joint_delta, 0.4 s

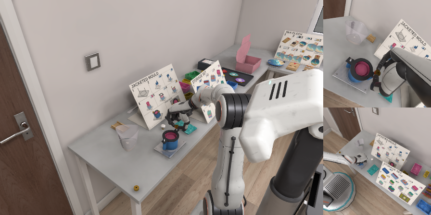R joints 52 7 112 30 51 -93, 479 -345 95, 1 0 -100, 100 -1 1, 9, tips 26 45 154, 25 86 156, 9 65 89, -14 61 79, -31 60 72. Torso joints 368. Base. Camera -31 475 879, 50 -66 -56, -80 -61 1

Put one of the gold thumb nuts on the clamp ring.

R504491528553469455491t500504498i501495498m500499501r500500500l501500500 B500500500
